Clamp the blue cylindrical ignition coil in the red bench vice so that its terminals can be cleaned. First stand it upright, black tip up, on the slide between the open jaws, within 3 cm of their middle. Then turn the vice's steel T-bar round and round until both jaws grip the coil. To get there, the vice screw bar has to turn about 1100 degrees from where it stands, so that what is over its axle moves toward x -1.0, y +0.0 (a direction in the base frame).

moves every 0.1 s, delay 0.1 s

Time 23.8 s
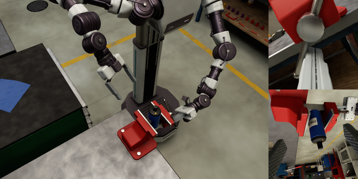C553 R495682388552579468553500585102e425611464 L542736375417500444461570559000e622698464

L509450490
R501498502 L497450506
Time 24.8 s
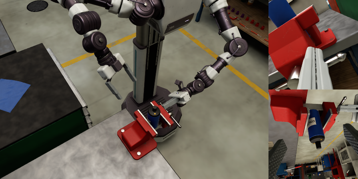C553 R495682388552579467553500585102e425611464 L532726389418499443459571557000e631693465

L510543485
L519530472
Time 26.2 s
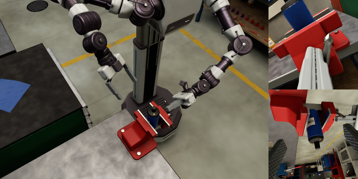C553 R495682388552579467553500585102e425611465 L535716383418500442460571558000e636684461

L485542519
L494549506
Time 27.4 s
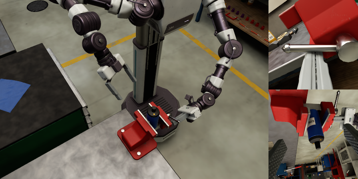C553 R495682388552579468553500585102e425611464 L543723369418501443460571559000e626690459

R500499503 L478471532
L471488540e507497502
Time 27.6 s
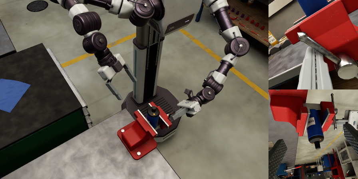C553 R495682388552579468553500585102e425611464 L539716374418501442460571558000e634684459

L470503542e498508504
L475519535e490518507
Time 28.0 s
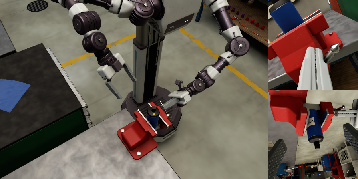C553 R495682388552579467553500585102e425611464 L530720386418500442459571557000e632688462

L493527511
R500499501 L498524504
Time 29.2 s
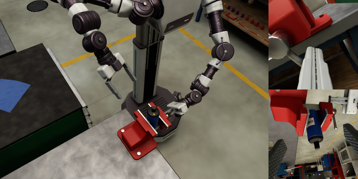C553 R495682389552579467553500585102e425611464 L532737383417499444460571558000e620699465

hold
hold
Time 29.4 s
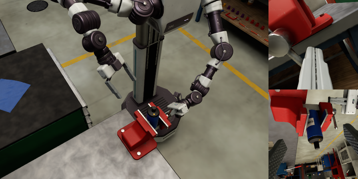C553 R494682389552579467553500585102e425611464 L532738382417499445460571558000e619699465

hold
R502500498 L503503499
L501500507
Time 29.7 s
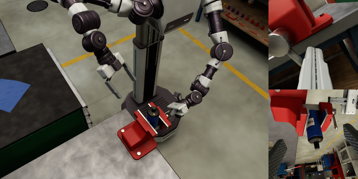C553 R494682389552579467553500585102e425611464 L532738382417499445460571558000e619699465

L508498515
L519496522500500500540
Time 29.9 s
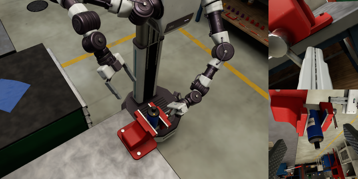C553 R495682388552579467553500585102e425611464 L532738383418500443460571558000e621699465

L532496530500500500540
R500498504 L541497535500500500540
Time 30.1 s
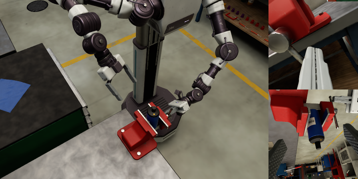C553 R495682387552579468553500585102e425611464 L537737388418501443460571558002e632697468

R500499502 L545498536499501501540
L545499533499501501540
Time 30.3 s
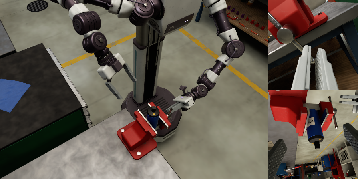C553 R495682388552579467553500585102e425611464 L544737394418501443460571558014e636696471

L538500526500501500540
L528500520500501500540
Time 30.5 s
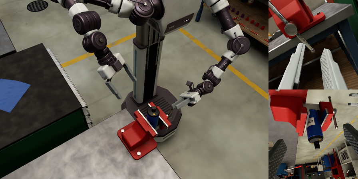C553 R495682388552579467553500585102e425611464 L553737400418500443460571558032e645695476

R500499502 L515499511499501501540
L505499505500500501540
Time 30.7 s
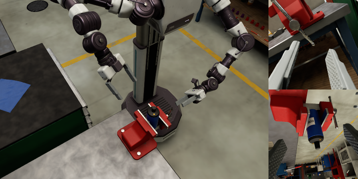C553 R495682388552579467553500585102e425611464 L560737405418501443460571558055e651693481

L500499502500500500540
L499500501500500500536
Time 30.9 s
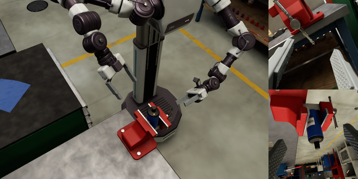C553 R495682388552579467553500585102e425611464 L561737405418500443460570558073e651693481

L500500501
hold
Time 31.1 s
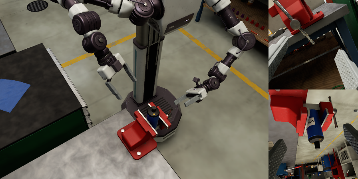C553 R495682388552579467553500585102e425611464 L561737405418500443460571558086e651693481

hold
hold
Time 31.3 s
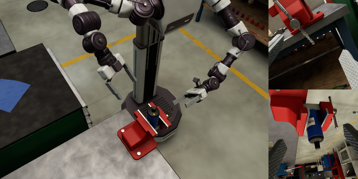C553 R495682388552579467553500585102e425611464 L561737405418500443460570558104e651693481

hold
hold
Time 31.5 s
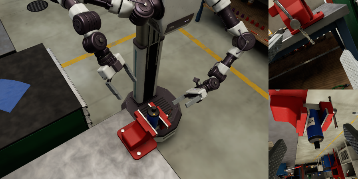C553 R495682388552579467553500585102e425611464 L561737405418500443460570558104e651693481

hold
hold
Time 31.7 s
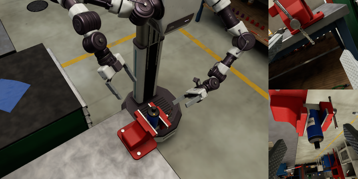C553 R495682388552579467553500585102e425611464 L561737405418500443460570558104e651693481

hold
hold
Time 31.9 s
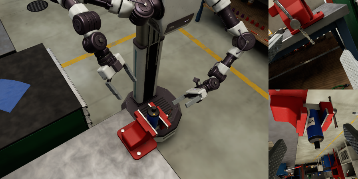C553 R495682388552579467553500585102e425611464 L561737405418500443460570558104e651693481

hold
hold
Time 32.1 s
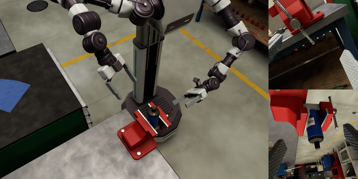C553 R495682388552579467553500585102e425611464 L561737405418500443460570558104e651693481

done
